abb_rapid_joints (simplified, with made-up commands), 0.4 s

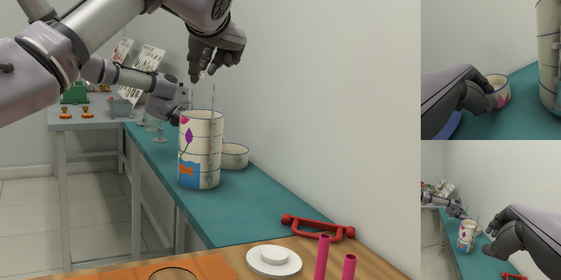R joints -6 31 138 68 -68 -2, 400 -161 326, 3 53 -85, 74 56 38, 25, tips 15 27 125, 22 66 126, 5 67 126, -11 40 66, -27 38 59. L joints 22 13 53 79 -46 -57, 593 231 37, 20 -51 -84, -89 26 -37, 0, tips 15 -39 124, 21 -53 125, 5 -53 124, -11 -40 63, -27 -37 57. Torso joints 610. Base. Camera 138 -851 414, 37 89 -28, 93 -37 5
T_ROB_R: MoveAbsJ [-5.6,31.2,137.9,68.3,-67.9,-2.3], v10, fine, tool0;
T_ROB_R: g_MoveTo 24.7;
T_ROB_R: Set_thumb [15.4,27.0,124.8];
T_ROB_R: Set_index [22.2,66.5,125.5];
T_ROB_R: Set_middle [5.0,66.9,125.8];
T_ROB_R: Set_ring [-11.3,39.9,66.2];
T_ROB_R: Set_little [-27.1,37.8,59.0];
T_ROB_L: MoveAbsJ [22.5,13.1,52.8,79.1,-46.0,-57.0], v10, fine, tool0;
T_ROB_L: g_MoveTo 0.0;
T_ROB_L: Set_thumb [14.9,-38.9,123.6];
T_ROB_L: Set_index [20.9,-53.0,125.3];
T_ROB_L: Set_middle [5.0,-52.6,124.4];
T_ROB_L: Set_ring [-11.4,-40.1,63.0];
T_ROB_L: Set_little [-27.0,-37.4,56.7];
Set_torso [609.8];
Set_base [0.0,0.0,0.0];

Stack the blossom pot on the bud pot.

T_ROB_R: g_MoveTo 24.4;
T_ROB_R: Set_thumb [15.5,26.8,124.8];
T_ROB_R: Set_index [22.7,66.5,125.5];
T_ROB_R: Set_middle [5.0,67.0,125.8];
T_ROB_R: Set_ring [-11.3,39.9,65.9];
T_ROB_R: Set_little [-27.1,37.8,59.1];
T_ROB_L: MoveAbsJ [14.1,13.9,76.5,67.6,-49.4,-37.2], v300, fine, tool0;
T_ROB_L: Set_thumb [16.3,-52.9,118.5];
T_ROB_L: Set_index [20.0,-43.7,121.5];
T_ROB_L: Set_middle [5.0,-46.7,121.3];
T_ROB_L: Set_ring [-11.4,-40.1,59.3];
T_ROB_L: Set_little [-27.1,-37.5,54.2];
Set_base [0.0,0.2,0.0];
